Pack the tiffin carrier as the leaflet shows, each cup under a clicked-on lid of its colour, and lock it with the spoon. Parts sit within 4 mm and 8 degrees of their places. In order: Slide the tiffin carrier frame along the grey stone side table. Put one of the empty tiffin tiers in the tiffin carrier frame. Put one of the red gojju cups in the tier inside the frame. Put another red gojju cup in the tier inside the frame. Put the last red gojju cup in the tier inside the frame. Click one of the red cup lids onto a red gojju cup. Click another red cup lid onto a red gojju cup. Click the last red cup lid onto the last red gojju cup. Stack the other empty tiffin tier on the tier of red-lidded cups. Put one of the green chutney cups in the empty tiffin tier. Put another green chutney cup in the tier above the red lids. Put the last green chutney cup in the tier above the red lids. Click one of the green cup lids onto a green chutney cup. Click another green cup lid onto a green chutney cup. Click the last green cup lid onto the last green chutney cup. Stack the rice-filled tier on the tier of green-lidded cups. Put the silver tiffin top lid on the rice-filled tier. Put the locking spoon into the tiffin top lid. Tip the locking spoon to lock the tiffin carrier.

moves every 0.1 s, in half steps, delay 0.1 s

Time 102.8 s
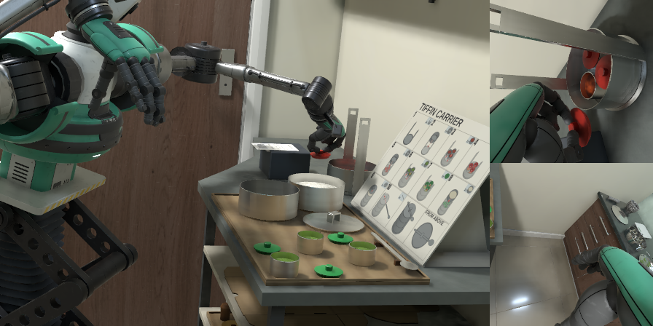C513 R458556557500600500589500455096t515488623i521606624m504606625r487607622l472604602e376559535 L556614765469583547415498447003t517467607i519443607m506455563r490457557l478458551e475562771

Lt500498499i500503498
Lm500500502r500501501l501501501
L501498502i500504498r500501502
L519498505500506504500
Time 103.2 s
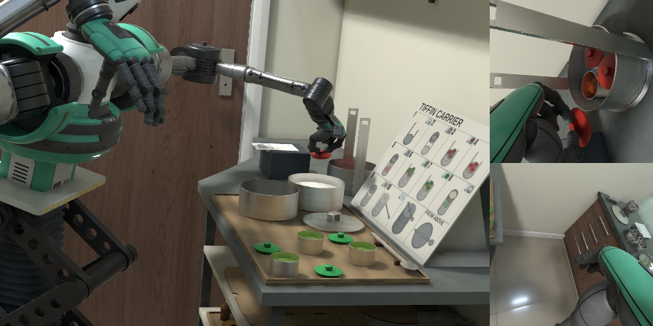C513 R458556557500600500589500454096t515488623i521606624m504606625r487607622l472604602e376559535 L557614766469583547415499447003t517467607i519443607m506455563r490457556l478458551e475562771

L539498508501512506500
L547498510501510506500
L548498512500506504500t501497498
L548498512t501496498i501505498r500499499
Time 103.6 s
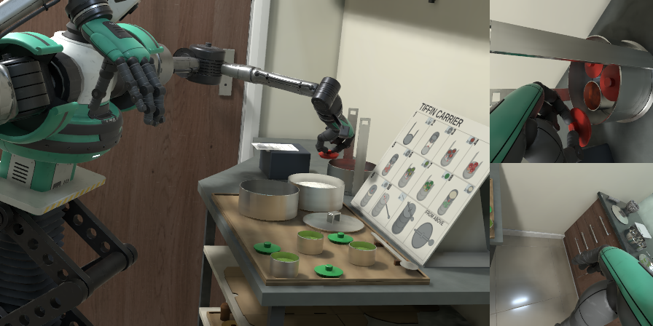C513 R458556557500600500589500455096t515488623i521606624m504606625r487607622l472604602e376559535 L563613768468581549413495451003t517467607i518443607m506455565r490458558l478459552e479563768

L546500513t500495497i501506497m500500499l500499499
L534512511t500494497r500499498
L521524509i501507496m500500498
L510530506
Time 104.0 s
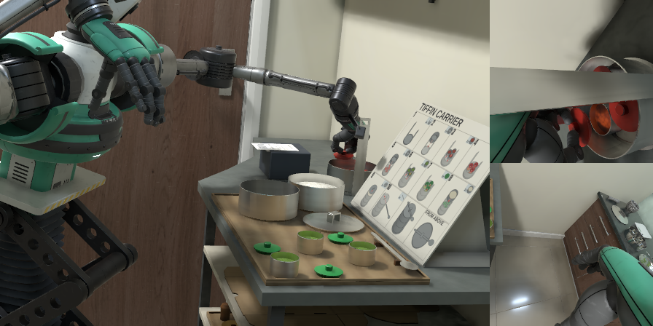C513 R458556557500600500589500455096t515488623i521606624m504606625r487607622l472604602e376559535 L573614770468581549412494452003t517467607i519443607m506455564r490457557l478458552e486564763

L499528503t501497499i501504498
L497518499m500500501r500500501
Lm500500502r500501501l501501501
Lt500497498r500501502
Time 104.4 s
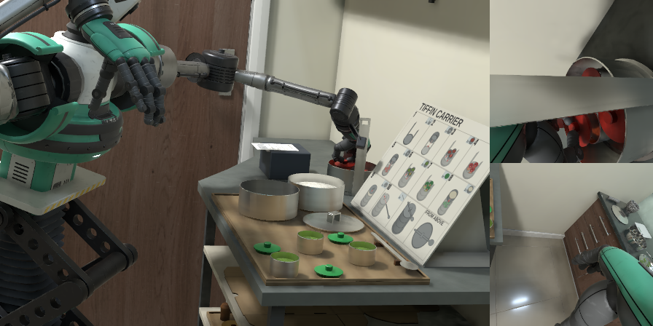C513 R458556557500600500589500454096t515488623i521606624m504606625r487607622l472604602e376559535 L573620771468581550412495453003t518467607i519443607m506455563r490457556l478458551e486565762

Lm500501502l501501501
hold
L499502503498504505500
L499504503496506509500
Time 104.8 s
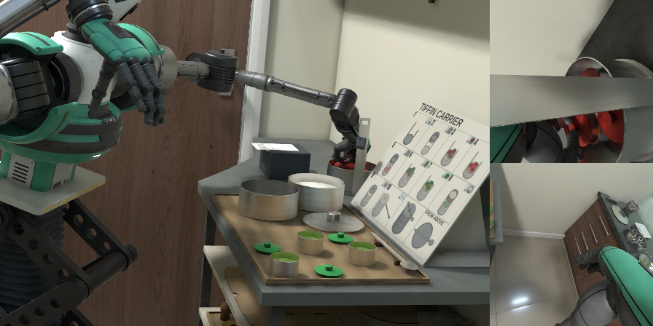C513 R458556557500600500589500454096t515488623i521606624m504606625r487607622l472604602e376559535 L574620771468581550412495453002t517467607i519443608m506456565r490458558l479459553e486565762

L500508500498504508500
L500512500498502505500
L500516500497502504500e505496497
L499518503
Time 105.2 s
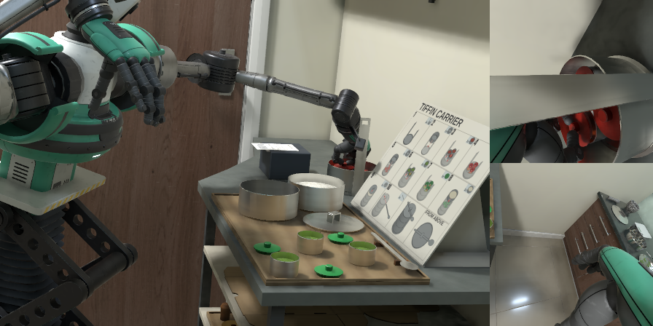C513 R458556557500600500589500454096t515488623i521606624m504606625r487607622l472604602e376559535 L573622771465580549411489456002t517467607i519443608m506456566r490458558l479459553e487566761

L497518504
L498520505
L497528506
L495534507501500502500t502497500i501505498m500499499r500500499
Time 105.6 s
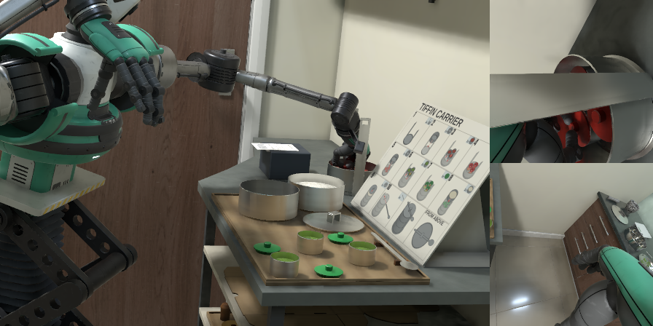C513 R458556557500600501589500454096t515488623i521606624m504606625r487607622l472604602e376559535 L573624771466580549411488456001t516466605i519443607m506456566r490458558l479459553e488565761

L496532509t502496499m500499498r500499498l500499499
L498530508t502495499
L498518505i501507498m500500498l500499499
L499504503t502494498
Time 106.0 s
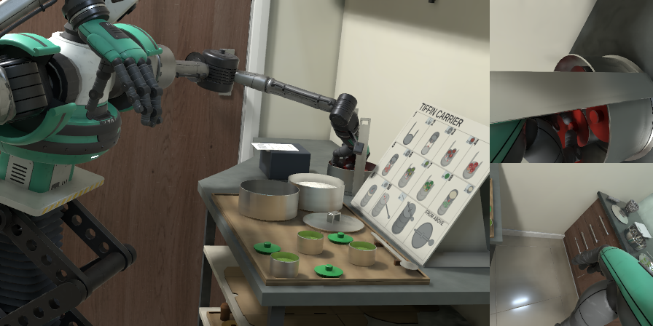C513 R457557557500600501589500454096t515488623i521606624m504606625r487607622l472604602e376559535 L573624771467581549411490456002t516466605i519443606m506455564r490457557l478459552e488566761

L501490502
L501482502
L498482501t501495498i501506498
Lt501497498i501503498
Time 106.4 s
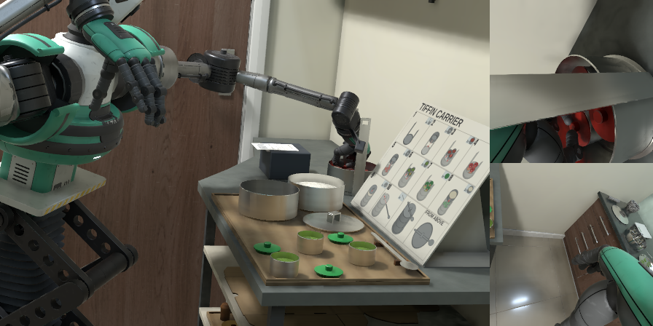C513 R459557558500600500589500455096t515488623i521606624m504606625r487607622l472604602e377559535 L574623771465580549411488456001t517466606i519443608m507455563r490457557l478458551e487565761

Lt501498499i501503499m500500501
Lm500500502r500500501l500501501
hold
Lt500497498i500503498m500500502r500501502
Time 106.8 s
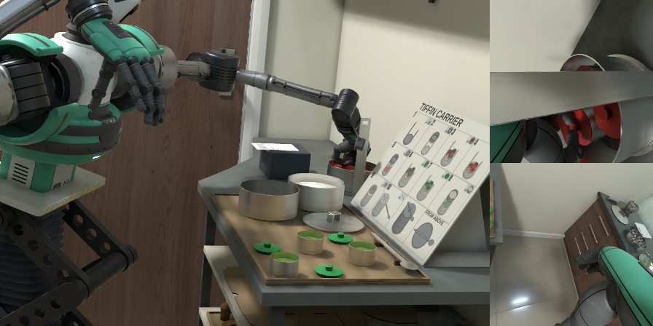C513 R458556557500600500589500455096t515488623i521606624m504606625r487607622l472604602e376559535 L573622771465580549411488456002t518466606i519443608m506455564r490457557l478459551e487565762

hold
L500504500
L502512499l501500501
Lt500499499i500501499
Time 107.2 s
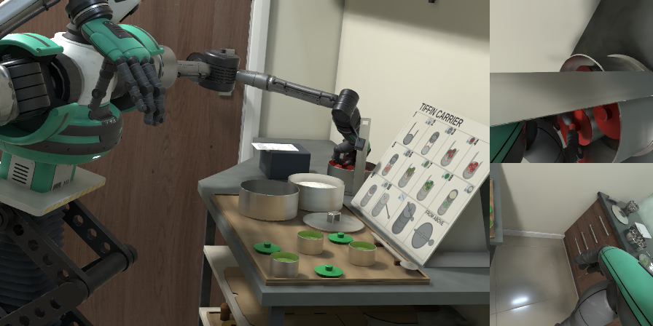C513 R458556557500600500589500455096t515488623i521606624m504606625r487607622l472604602e376559535 L573622771465580549411488456002t518466606i518443608m507455565r490458559l478459552e487565761

L500500500t500501500i500500501l500500499
Li500499500l499500499
Lt500502500i500498500
Lt500503500i500497499l500500501
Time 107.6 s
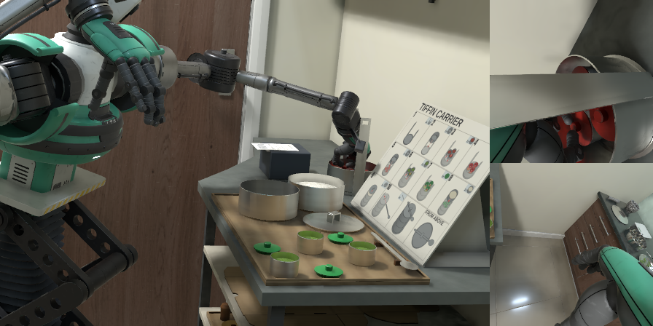C513 R458556557500600500589500454096t515488623i521606624m504606625r487607622l472604602e376559535 L573623771465580549411488456003t517467606i518442608m507455566r490458559l478459552e488565761

Lt500506501i499493500m500501504r500501503l500500503
Lt500503500m500500506r500501505l501500503
Lt500501500i499498500m500500506
L498484501t500501500i500497500m500500505r500501504l501500502
